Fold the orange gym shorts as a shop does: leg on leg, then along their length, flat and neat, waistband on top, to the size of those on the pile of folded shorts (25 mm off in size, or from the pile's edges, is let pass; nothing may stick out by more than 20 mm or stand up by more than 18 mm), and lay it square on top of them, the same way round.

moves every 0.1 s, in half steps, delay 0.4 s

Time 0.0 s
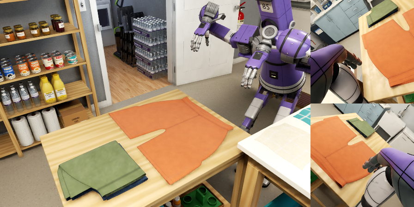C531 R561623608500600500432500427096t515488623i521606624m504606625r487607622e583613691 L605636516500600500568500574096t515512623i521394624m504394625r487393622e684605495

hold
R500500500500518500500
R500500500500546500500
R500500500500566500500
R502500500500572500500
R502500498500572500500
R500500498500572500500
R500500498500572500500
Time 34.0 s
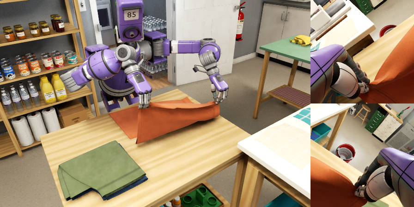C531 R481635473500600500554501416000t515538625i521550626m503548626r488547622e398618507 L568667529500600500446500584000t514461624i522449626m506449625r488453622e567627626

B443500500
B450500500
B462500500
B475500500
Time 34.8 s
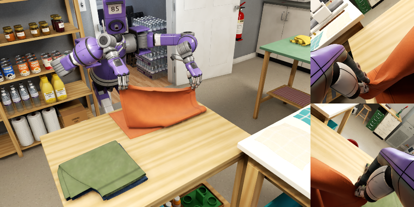C531 R455634512500600500554500416000t515538625i521550626m503548626r488547622e374618543 L543666568500600500446500584000t514461624i522449626m506449625r488453622e544627663

hold
hold
hold
hold
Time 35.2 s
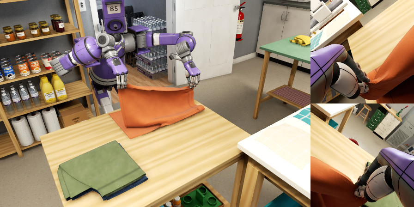C531 R455635512500600500554500416000t515538625i521550626m503548626r488547622e374618543 L543667568500600500446500584000t514461624i522449626m506449625r488453622e543627663

hold
hold
hold
R502500498
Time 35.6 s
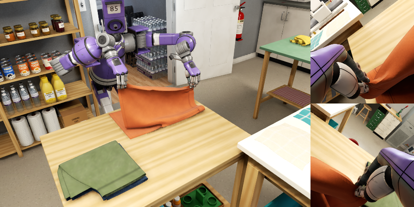C531 R455635512500600500554500416000t515538625i521550626m503548626r488547622e374618543 L542667568500600500446500584000t514461624i522449626m506449625r488453622e543627663

R506496489 L505496493
R513494478 L510492484
R522492469 L517490475
R527492460 L520490473
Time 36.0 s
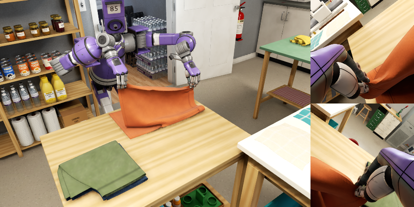C531 R455635512500600500554500416000t515538625i521550626m503548626r488547622e374618544 L542667568500600500446500584000t514461624i522449626m506449625r488453622e543627663

R530490455 L522490469
R531492451 L523490466
R533494449 L523490464
R533498449 L523490464
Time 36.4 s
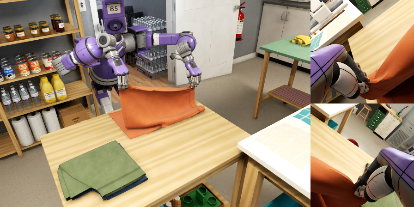C531 R458633507500600500554501416000t515538625i521550626m503548626r488547622e379617543 L545665565500600500446500584000t514461624i522449626m506449625r488453622e543626659

R532498453 L523492466
R528500458 L522494471
R523500464 L517496475
R518500471 L513496480
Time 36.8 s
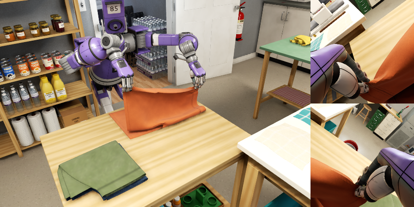C531 R465632497500600501554501416000t515538625i521550626m503548626r488547622e390615543 L549663558500600500446500584000t514461624i522449626m506449625r488453622e541626652

R512500482
hold
hold
hold
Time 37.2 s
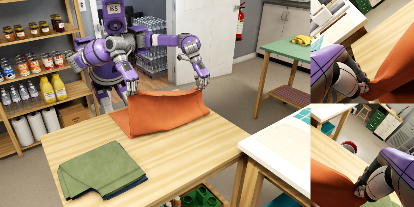C531 R470632489499600501554501416000t515538625i521550626m503548626r488547622e399614545 L553662552500600500446500584000t514461624i522449626m506449625r488453622e539625647

hold
hold
hold
R506506489 L517496475e490490471
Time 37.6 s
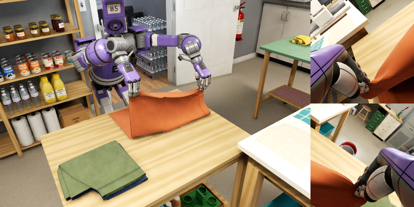C531 R471632488500600500554500416000t515538625i521550626m503548626r488547622e400614545 L554662551500600500446500584000t514461624i522449626m506449625r488453622e539625646

R515514478 L532494453
R518522473 L528500456
R513524480 L515510476
R503522493 L505512495
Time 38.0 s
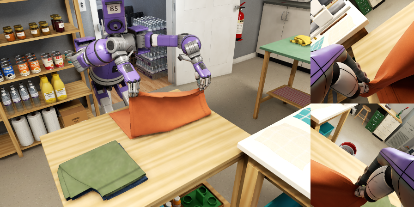C531 R471632488500600500554500416000t515538625i521550626m503548626r488547622e401614545 L554662551500600500446500584000t514461624i522449626m506449625r488453622e539625645

R495518507 L499508504
R485516520e458512486 L492508511
R478512531 L488506518
R473510538 L485506522
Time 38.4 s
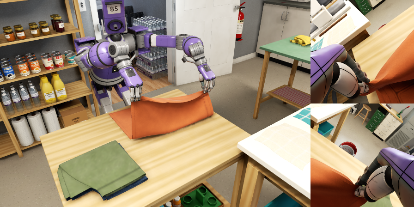C531 R474637483500600500554501416000t515538625i521550626m503548626r488547622e405615546 L559663544500600500446499584000t514461624i522449626m506449625r488453622e536625638

R474510542 L483506525
R474510542 L485506524
R473510540 L485506522
R472514542 L485508522
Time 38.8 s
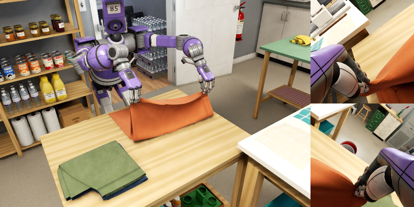C531 R471640488500600500554500416000t515538625i521550626m503548626r488547622e395618544 L557664546500600500446500584000t514461624i522449626m506449625r488453622e538626642

R471516540 L485508522
R473518540 L485510522
R475518538e458506502 L487510522
R485512524 L492508513
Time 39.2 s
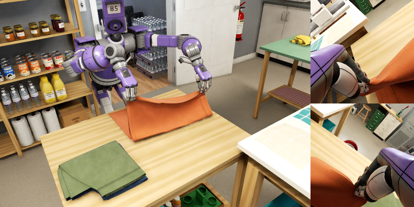C531 R466642496500600499554500416000t515538625i521550626m503548626r488547622e385621542 L554666551500600500446500584000t514461624i522449626m506449625r488453622e540627647

R493504509 L497502507
hold
R500500500
hold
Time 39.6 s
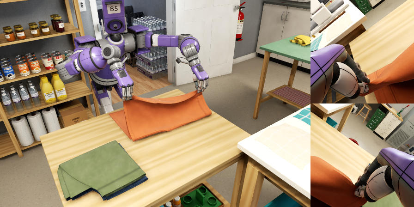C531 R461646504500600500554500416000t515538625i521550626m503548626r488547622e378623543 L551668556500600500446500584000t514461624i522449626m506449625r488453622e541628652

hold
hold
R502498498
hold
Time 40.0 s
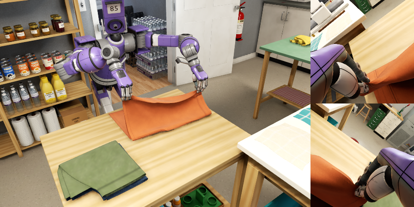C531 R460646505500600500554500416000t515538625i521550626m503548626r488547622e377623543 L551668556500600500446500584000t514461624i522449626m506449625r488453622e541628652

hold
hold
hold
hold
R487514520 L494508511
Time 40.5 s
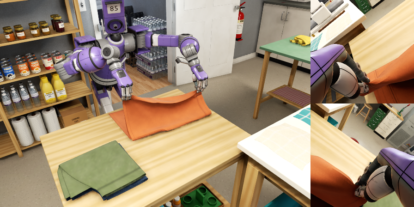C531 R460646504500600500554500416000t515538625i521550626m503548626r488547622e378623543 L551668556500600500446500584000t514461624i522449626m506449625r488453622e541627652

R472530542 L487518522
R462544556 L480524531
R458550561 L478526531e507504535
R458556561 L478532531
R458560561 L480534531
R460562560 L481536533
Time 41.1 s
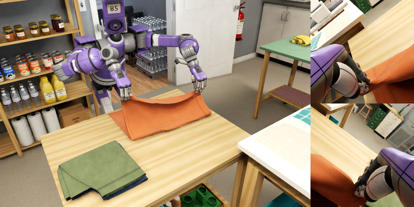C531 R456651511500600500554500416000t515538625i521550626m503548626r488547622e371626543 L549670559500600500446500584000t514461624i522449626m506449625r488453622e542629655

R462562558 L482534531
R462566558e456516518 L482536529
R463564554 L482534527
R465564552 L482536527
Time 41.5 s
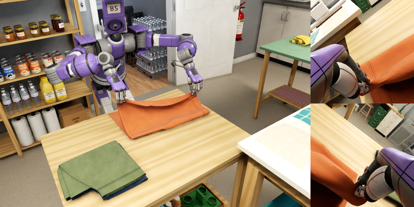C531 R448663523500600500554499416000t515538625i521550626m503548626r488547622e360631546 L544677566500600500446500584000t514461624i522449626m506449625r488453622e543631662

R468562547 L484534529
R470558543 L484532527
R471552540 L483528525
R477544534 L487524520
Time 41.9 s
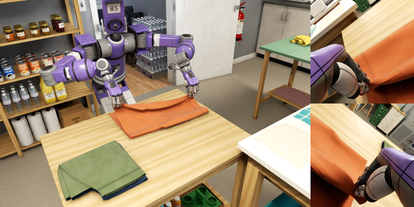C531 R440676535500600500554500416000t515538625i521550626m503548626r488547622e351635550 L541684572500600500446500584000t514461624i522449626m506449625r488453622e543633667

R480536529 L488522518
R483528523 L492516513
R486522518 L494512511
R494512511
